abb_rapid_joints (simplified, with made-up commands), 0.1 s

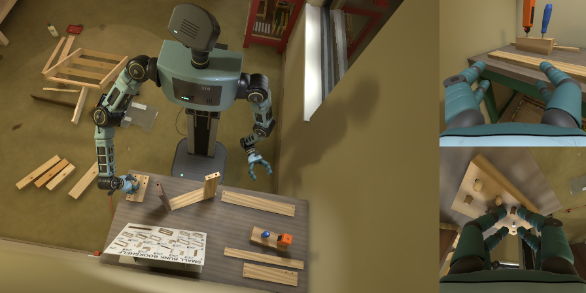R joints 37 37 -63 52 -99 72 -41, 415 -293 56, -27 27 -93, -70 -71 0, 15, tips 18 -16 131, 19 15 131, -19 15 131, -19 -15 131. L joints 5 26 -113 41 -41 -103 -97, 235 404 48, 87 49 -2, 49 -87 -2, 84, tips 19 50 131, 19 -51 131, -19 -50 131, -19 50 131. Torso joints 920. Base. Camera 725 114 1441, -41 1 -91, -15 99 8
T_ROB_R: MoveAbsJ [36.9,37.4,-63.1,52.0,-98.6,72.1,-41.3], v10, fine, tool0;
T_ROB_R: g_MoveTo 14.9;
T_ROB_R: Set_thumb [18.3,-16.4,130.9];
T_ROB_R: Set_index [18.6,14.7,130.8];
T_ROB_R: Set_middle [-18.6,14.8,130.8];
T_ROB_R: Set_ring [-18.6,-15.0,130.8];
T_ROB_L: MoveAbsJ [5.5,25.9,-113.2,40.6,-40.8,-103.3,-96.8], v10, fine, tool0;
T_ROB_L: g_MoveTo 84.5;
T_ROB_L: Set_thumb [18.7,50.1,130.6];
T_ROB_L: Set_index [18.6,-50.5,131.4];
T_ROB_L: Set_middle [-18.6,-50.4,131.2];
T_ROB_L: Set_ring [-18.6,49.9,130.9];
Set_torso [920.3];
Set_base [0.0,0.0,0.0];

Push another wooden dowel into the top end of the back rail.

T_ROB_R: g_MoveTo 19.6;
T_ROB_R: Set_thumb [18.3,-17.0,131.8];
T_ROB_R: Set_index [18.6,18.2,131.0];
T_ROB_R: Set_middle [-18.6,16.7,131.7];
T_ROB_R: Set_ring [-18.6,-17.0,131.7];
T_ROB_L: MoveAbsJ [5.5,25.9,-113.2,40.7,-40.8,-103.3,-96.8], v10, fine, tool0;
T_ROB_L: g_MoveTo 84.1;
T_ROB_L: Set_thumb [18.8,51.0,131.2];
T_ROB_L: Set_index [18.6,-50.1,131.4];
T_ROB_L: Set_middle [-18.6,-50.1,131.2];
